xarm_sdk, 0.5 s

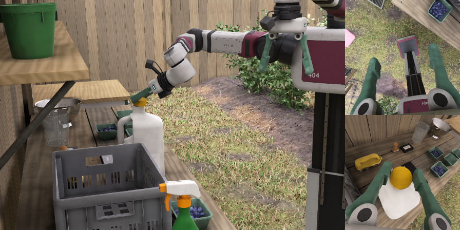R 300 -616 300, -1 -87 -49, -100 1 0, 45. L 528 -17 470, 0 0 -100, 0 -100 0, 100. Camera 1654 335 656, -83 -50 -25, -51 86 -3
right.set_servo_cartesian([300.2, -615.8, 300.4, 179.9, -61.0, -90.3])
right.set_gripper_position(382)
left.set_servo_cartesian([527.6, -16.9, 470.1, -180.0, 0.0, 0.0])
left.set_gripper_position(850)

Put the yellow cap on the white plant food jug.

right.set_servo_cartesian([300.1, -626.7, 290.7, 179.9, -57.1, -90.3])
right.set_gripper_position(255)
left.set_servo_cartesian([527.5, -16.0, 470.0, -180.0, 0.0, 0.0])
